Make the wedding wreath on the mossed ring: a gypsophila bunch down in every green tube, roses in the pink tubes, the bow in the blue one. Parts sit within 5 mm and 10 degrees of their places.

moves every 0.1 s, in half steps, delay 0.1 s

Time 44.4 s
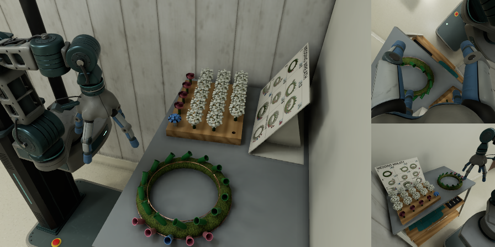C540 R437648410500600500534500594160t500407658i593500658m500593658r407500658e370592430

hold
R500494500
R500480500e499482498
R500464500e500464500
R500450500e499452498
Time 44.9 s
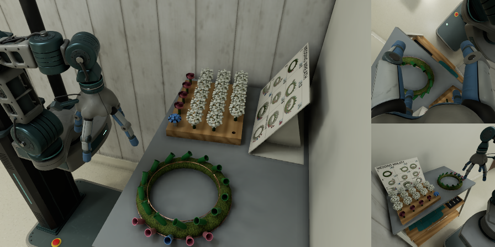C540 R437645409500600500534500594160t500407658i593500658m500593658r407500658e370591430

R500446500e499452496
R500452500e500454500
R500466500e503460508
R500482500e502478506
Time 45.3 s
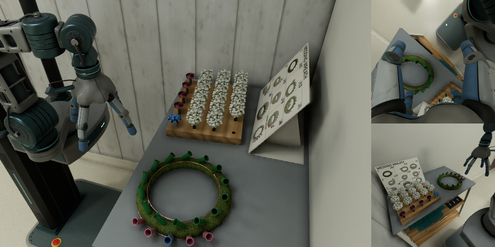C540 R437635410500600500534500594160t500407658i593500658m500593658r407500658e370580429

hold
R500500500
hold
hold
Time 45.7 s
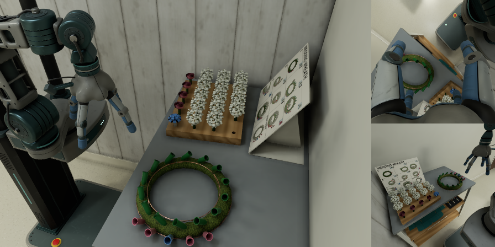C540 R437634410500600500534500594160t500407658i593500658m500593658r407500658e370577430

hold
B498500503
B490500513
B479499529
R495498504 B468499544
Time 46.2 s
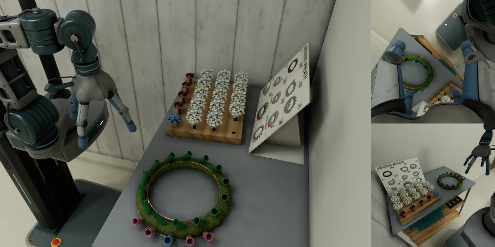C540 R437634410500600500533500594160t500407658i593500658m500593658r407500658e369577431

B459498555
B452497563
R501498502 B448497569
B448497568
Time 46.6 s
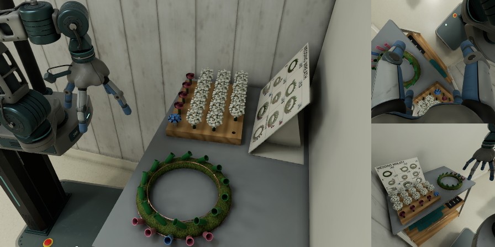C540 R429634429500600500517500599160t500407658i593500658m500593658r407500658e359577437

B450497566
B455497560
R499500498 B462498549
B471499535
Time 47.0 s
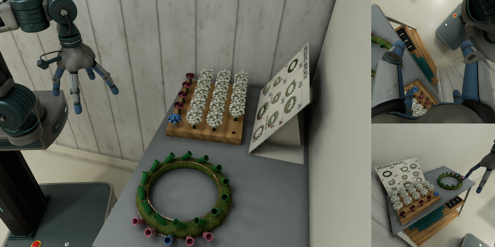C540 R415633449500600500496500600160t500407658i593500658m500593658r407500658e345577443

B483499521
B495500510
R504504499 B508500511
B522500525
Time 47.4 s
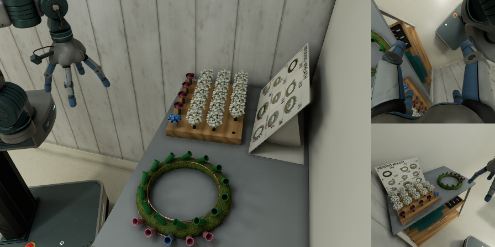C540 R408633456500600500489500599160t500407658i593500658m500593658r407500658e339577444

R504502501 B535501544
B544502558
R503500503 B551503566
B555503569
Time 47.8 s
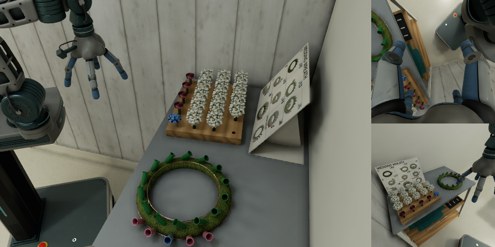C540 R421634465500600500480500598160t500407658i593500658m500593658r407500658e357577449

B555503569
B552503565
B546503557
R498498501 B537502545
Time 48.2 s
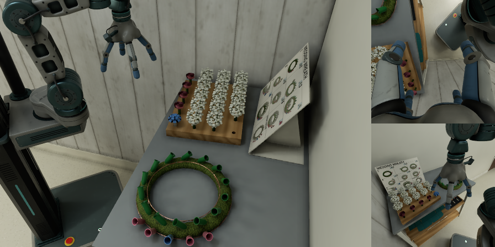C540 R447634496500600500458500591160t500407658i593500658m500593658r407500658e385577464

B525501529
R497498497 B512501512
hold
hold
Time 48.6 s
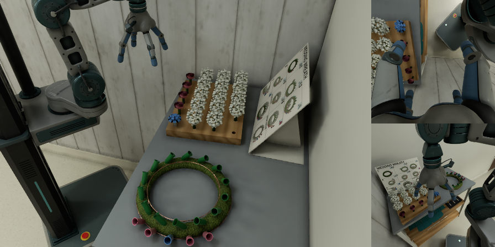C540 R456634512500600500449500586160t500407658i593500658m500593658r407500658e398577473

hold
hold
hold
R497492497501500497500t500503500i497500500m500497500r503500500 B500500500
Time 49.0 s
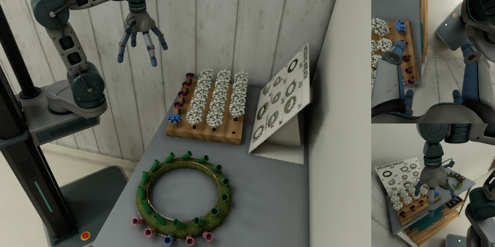C540 R456634511500600500449500586160t500407658i593500658m500593658r407500658e397577473

R494484496502500495500t500512500i488500500m500488500r512500500
R491480488505500490500
R490484484505500485500t500511499i489500499m500489499r511500499
R494490477508500480500t500511499i490500499m500490499r510500499
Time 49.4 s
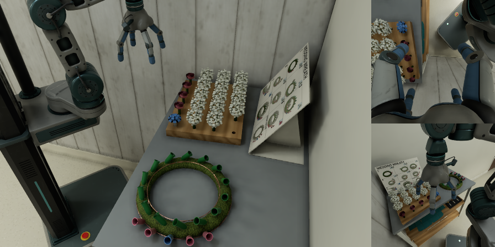C540 R455631510504600502449500586148t500417658i584500658m500584658r416500658e394578471

R496494472510500475500t500512500i489500500m500489500r511500500
R502496452514500469500t500513500i488500500m500488500r512500500
R509502443515498467500t500513500i488500500m500488500r512500500
R522512437518496468500t500512500i488500500m500488500r512500500
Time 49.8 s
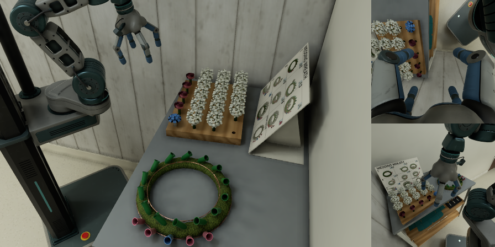C540 R455629505519598508450502586125t500429657i573500657m500573657r427500657e377585475

R532520431520496467500t500512500i488500500m500488500r512500500
R542528423523496470500t500512500i488500500m500488500r512500500
R551536419526494471500t500510500i488500500m500488500r512500500
R560548419527494475500t500505500i489500500m500489500r511500500
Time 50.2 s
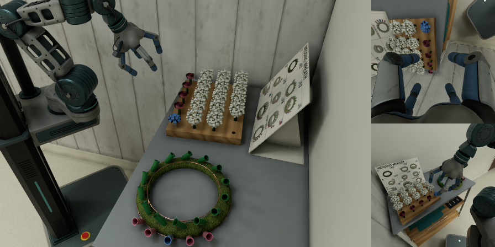C540 R462633490542587524447502585092t500446657i558500658m500558658r442500658e367586477

R564556419527494480500t500503500i495500500m500495500r505500500
R567562427525494487500
R570568434528494494500t500508499i491500498m500491498r509500498
R570574440528494500500t500501500i497500500m500497500r503500500
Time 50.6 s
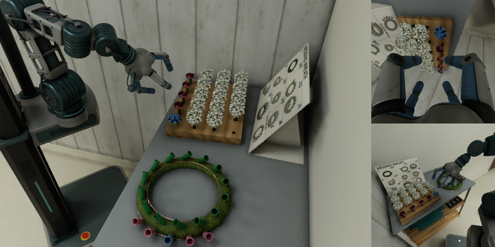C540 R473642476551576540443495582078t500452657i549500658m500549658r451500658e382577469

R570580447527496505500i499500500m500499500r501500500
R566580459528498511500i503500501
R561576469527498516500
R553566481523498515500
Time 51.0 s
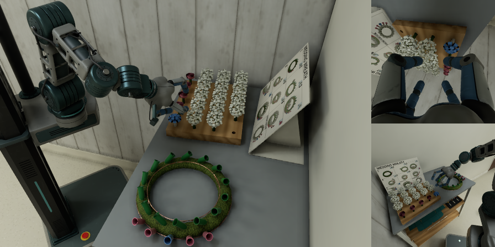C540 R489659463547566559440475576073t500454657i546500657m500546657r454500657e409581448

R541556489518500515500m500501500r499500500
R528540496510500511500
R521528499507502506500
R511516502503502503500
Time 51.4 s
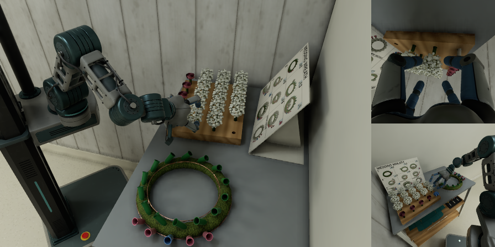C540 R498670461539562568443459571074t500453657i547500658m500546657r453500657e425592436

hold
hold
R507508512t500502500i497500500m500498500r502500500
R513516523t500505500i495500500m500495500r505500500
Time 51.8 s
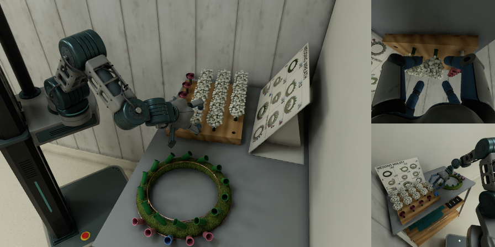C540 R499672461539561569444457571074t500453657i547500658m500547657r453500657e427594435

R515522531i495500500
R514522527t500505500i495500500m500495500r505500500
R511516517t500505500i495500500m500496500r504500500
R507510512t500505500i495500500m500496500r504500500
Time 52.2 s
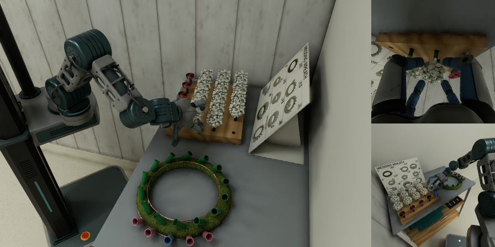C540 R502676466539561569444457570064t500459657i542500658m500542657r458500657e431595437

R503506508t500505500i495500500m500496500r504500500
Rt500505500i495500500m500496500r504500500
Rt500505500i495500500m500496500r504500500
Rt500499500i499500500m500496500r499500500
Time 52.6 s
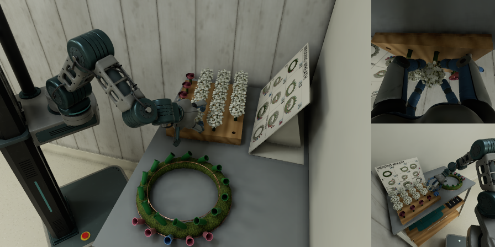C540 R503678468539561569444457571054t500464657i537500658m500537657r462500657e432595438

Rm500496500
R500498500m500496501
R500488500t500504499i494500498m500497499r505500499
R500478500t500510497i485500495m500489496r514500496
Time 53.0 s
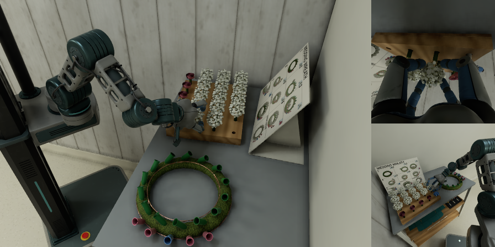C540 R503678468539562568444457571050t500463658i536500658m500533658r461500657e432595438

R500462500t500515495i477500491m500481491r522500492
R501450497498502501500t500516494i475500490m500479490r524500491
R508448486494510500500i476500490m500480491
R514456474488520502500
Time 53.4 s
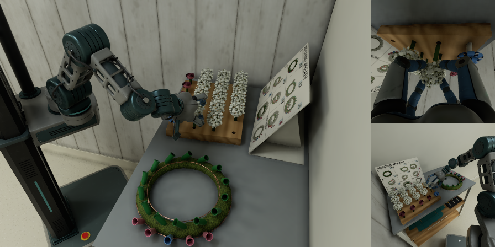C540 R503669467540562567445458572045t500466657i534500657m500531656r464500657e429592440

R518470462487530505500
R522482456488534507500t500514495
R523490453489536510500
R527494452491538510500
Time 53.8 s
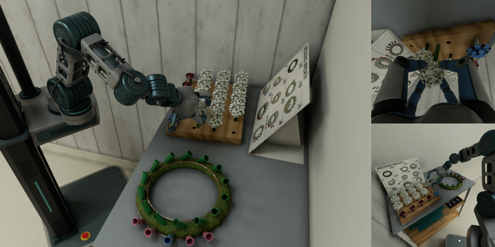C540 R508664459550569552463463585045t500466657i534500657m500531656r464500657e423586446

R525496452493538511500
R525496451496536512500
R525496451496536512500
R525498452498538513500
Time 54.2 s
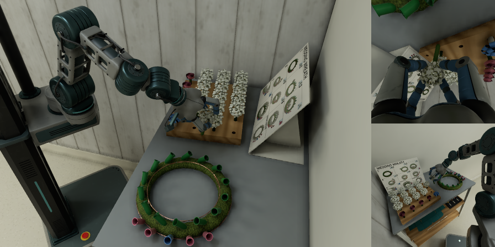C540 R513663448555576535490464593045t500466657i534500657m500531656r464500657e421583450

R524500455498538513500
R524500455499536515500
R525500457500534517500
R523502458500536517500
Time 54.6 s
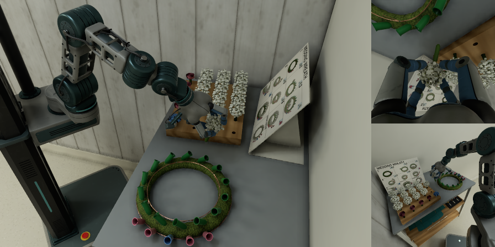C540 R518663439555581521515465592045t500466657i534500657m500531656r464500657e424583453

R522502460500536517500
R522502462501534519500
R522504460501534519500
R520504463499534520500
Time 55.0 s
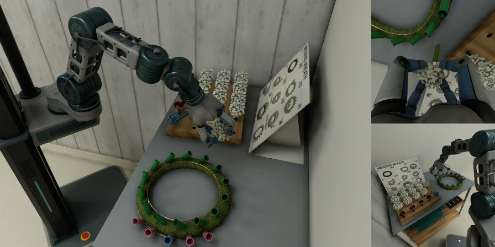C540 R523664429546588508546469583045t500466657i534500657m500531656r464500657e431586454

R517504466499532522500
R516506469499532522500
R517508470497532522500
R516508473496530523500i477501490m500481492r522501491
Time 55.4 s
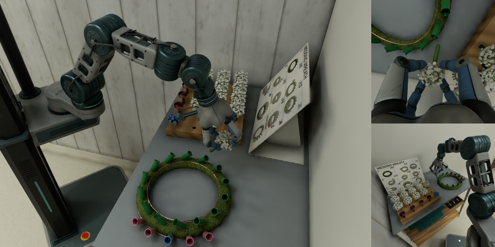C540 R526665421533595499568477569045t500466657i534500657m500531656r464500657e440591454

R511508479496528523500
R507510485497526520500
R504512492496520518500
R501512496497516516500
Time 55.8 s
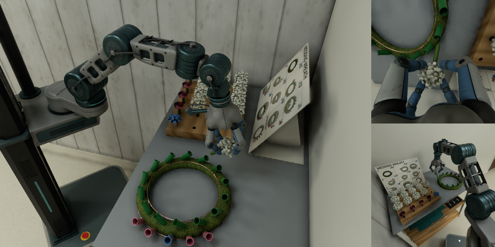C540 R527667417517598492583490555045t500466657i533500657m500531656r464500657e451599455

R499512498498512511500
R498512501496508508500
Ri477501491m500482493r522501492
Ri477501491r522501492
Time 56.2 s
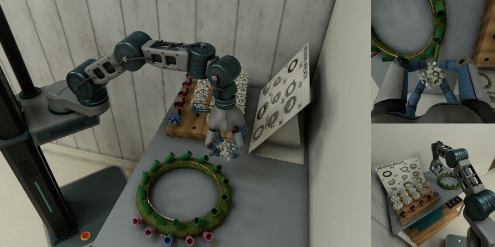C540 R527669416508599490588497548045t500466657i533500657m500531656r464500657e458605457

R498500501i477501491r522501492
Ri477501490r522501491
Ri477501490r522501491
R499504498498498501500i477501490r522501491
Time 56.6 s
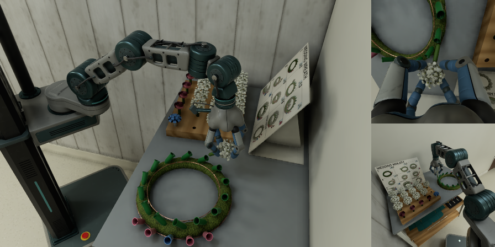C540 R527670416508599489588498548045t500466657i533500657m500531656r464500657e458605458

R496508495496496501500i477501490r522501491
R495510498496494501500i477502491r522502492
R494510500i477502491r522502492
R492510503498500501500i477502490r522502491
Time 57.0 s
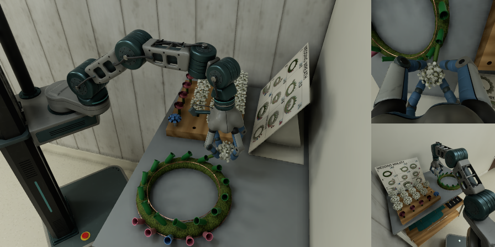C540 R526671416508599487586499551045t500466657i533500657m500531656r464500657e458605458

R491508503i477502490r522502491
R491506505i477502490r522502491
R491506503i477502491r522502492
R491510503i477502491r522502492
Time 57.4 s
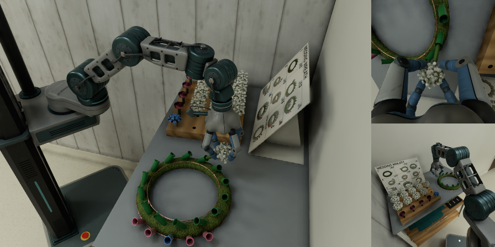C540 R525673417508599487586500550045t500466657i533500657m500531656r464500657e457602459

R486516507i477502490r522502491
R482520509i477502490r522502491
R481518507i477502490r522502491
R487514505i477502491m501482493r522502492
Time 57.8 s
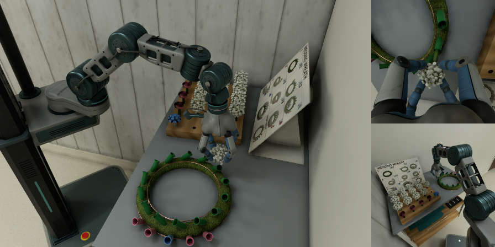C540 R522677418508599487586500550045t500467657i533500657m500531656r464500657e454599459

Ri477502491m501482493r522502492
R498502501i477502490r522502491
Ri477502490r522502491
Ri477502490r522502491
Rt500511496i482502493m501486495r517502494
R500498500t500504499i494501498m500495498r506501498
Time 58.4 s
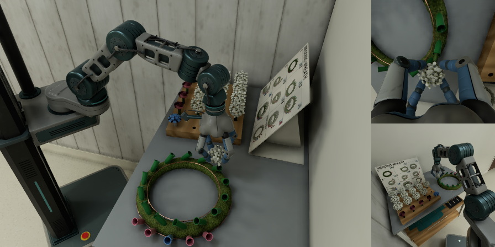C540 R520678419508599487586500550045t500466657i533500657m500531656r464500657e453598460

R500496500t500499500i501500500m500501500r499500500
Rt500497500i503500500m500503500r497500500
R501494502t500495500i505500500m500505500r495500500
R499490503t500488500i512500500m500515500r488500500
R499482503m500513500r490500500
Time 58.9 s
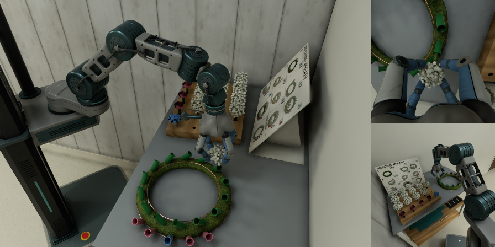C540 R520677419508599487586500550052t500463657i537500657m500534657r461500657e453598460

R498466505t500493500i507500500r495500500
R495450510502498499500m500503500
R491450527507496489500e457466499
R487458541511492479500e430450496
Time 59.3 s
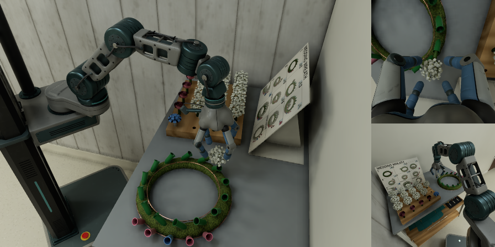C540 R520670420508599487586499551075t500453657i547500657m500546657r452500657e451596461

R481472558515490471500e417446500
R481484575518488468500
R480494586520488467500
R480500586521488465500
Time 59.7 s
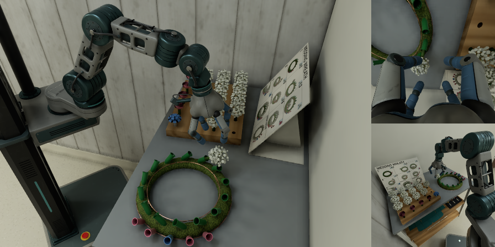C540 R518664429524597495582483555075t500453657i547500657m500547657r452500657e436585462

R482506585521488465500
R482508585519488465500
R486514578518488468500
R490518565517490470500
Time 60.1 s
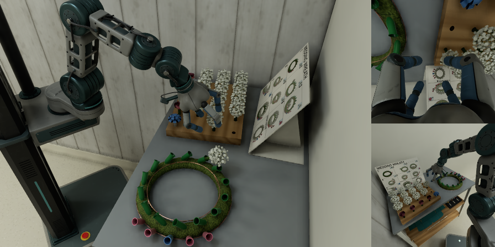C540 R514664449549586512568454557075t500453657i547500657m500546657r452500657e422580466

R497520544514492474500
R500520530510494479500
R502522518508496486500
R504520511505496492500
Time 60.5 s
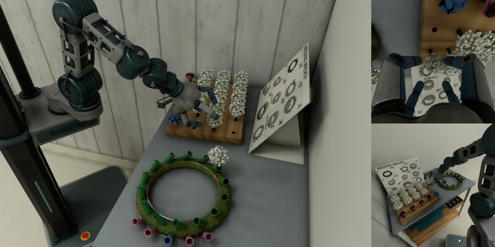C540 R514667459562575521555438556075t500453657i547500657m500547657r452500657e418579465

R504512505502498495500
hold
R498500501
hold
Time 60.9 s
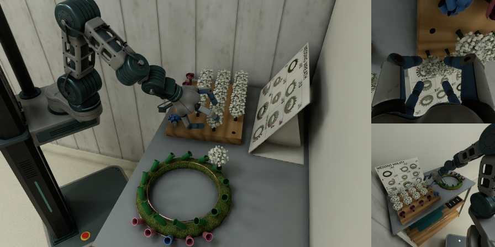C540 R514670461566571525550434555075t500453657i547500657m500547657r452500657e420580463

hold
R511512502t500504500i495500500m500496500r504500500
R524524506
R529530509t500504500i495500500r504500500
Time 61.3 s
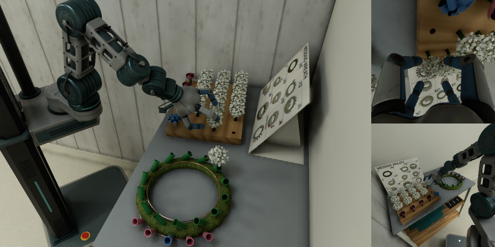C540 R516672462566571525551434555071t500454657i545500657m500545657r454500657e421580462

R526526507t500504500i495500500m500496500r504500500
R519520506t500504500i495500500r504500500
R512514504t500504500i495500500m500496500r504500500
R505506502t500504500i495500500r504500500
